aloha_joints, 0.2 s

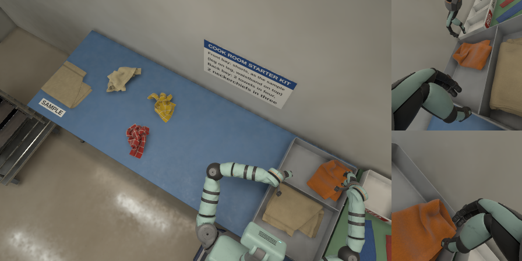R joints 110 63 -67 63 103 -80 45, 750 -276 164, 6 0 -100, 99 9 6, 35, tips 13 15 105, 18 63 105, 3 63 105. L joints 120 52 -63 96 114 -92 66, 577 15 203, 0 0 -100, -82 57 0, 31, tips 13 -17 104, 17 -61 105, 3 -61 105. Torso joints 102. Base. Camera 120 240 1707, 28 20 -94, 52 -86 -2
[2.092, 0.914, -1.097, 1.668, 1.983, -1.607, 1.154, 0.39, 0.013, -0.017, 0.104, 0.017, -0.061, 0.105, 0.003, -0.061, 0.105, 1.924, 1.099, -1.164, 1.106, 1.799, -1.400, 0.781, 0.44, 0.013, 0.015, 0.105, 0.018, 0.063, 0.105, 0.003, 0.063, 0.105, 0.102, 0.000, 0.000, 0.000]

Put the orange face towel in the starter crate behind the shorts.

[2.092, 0.914, -1.097, 1.667, 1.982, -1.607, 1.153, 0.39, 0.013, -0.017, 0.104, 0.017, -0.061, 0.105, 0.003, -0.061, 0.105, 1.918, 1.193, -1.150, 1.244, 1.877, -1.472, 0.824, 0.43, 0.013, 0.016, 0.104, 0.018, 0.064, 0.105, 0.003, 0.063, 0.105, 0.102, 0.000, 0.000, 0.000]
